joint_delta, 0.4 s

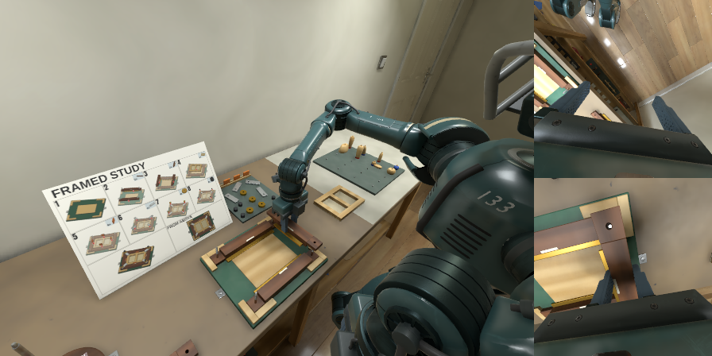R joints 92 39 -107 105 -88 78 106, 423 -157 874, -8 -2 -100, -65 -75 7, 33. L joints -20 123 29 124 119 -78 44, 349 290 1057, 0 0 -100, 0 100 0, 110. Torso joints 382. Base. Camera 469 395 1432, 6 -82 -57, -99 -11 6

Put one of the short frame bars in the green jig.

R494499497497495495500488 B500500500
